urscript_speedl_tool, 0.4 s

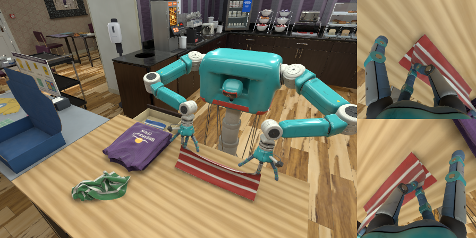R 18 672 759, -9 98 -18, 49 20 85, 0, tips 0 -4 124, 85 0 118, 0 4 127, -76 0 122. L 344 674 578, -10 98 -17, -48 -20 -85, 0, tips 0 1 123, 75 0 122, 0 -6 128, -83 0 119. Base. Camera 1590, -1 55 84, 100 2 0

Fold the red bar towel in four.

speedl(in_tool([0.002, 0.029, 0.015, 0.13, 0.00, 0.00]), a=5) # right
rq_move(255) # right
set_thumb([0.000, 0.000, 0.000]) # right
set_index([0.000, 0.000, 0.000]) # right
set_middle([0.000, 0.000, 0.000]) # right
set_ring([0.000, 0.000, 0.000]) # right
speedl(in_tool([0.001, -0.026, 0.013, -0.13, 0.00, 0.00]), a=5) # left
rq_move(255) # left
set_thumb([0.000, 0.000, 0.000]) # left
set_index([0.000, 0.000, 0.000]) # left
set_middle([0.000, 0.000, 0.000]) # left
set_ring([0.000, 0.000, 0.000]) # left
set_base([0.000, 0.000, 0.000])
